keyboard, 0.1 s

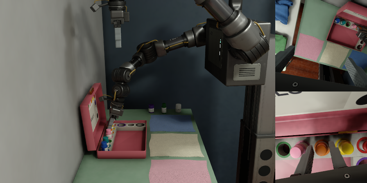R -166 659 1510, -33 94 -4, -11 1 99, 33. L -78 166 1188, 0 100 0, -6 0 100, 110. Camera 723, -1 30 96, 100 2 0

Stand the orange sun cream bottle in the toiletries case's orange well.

R> r1
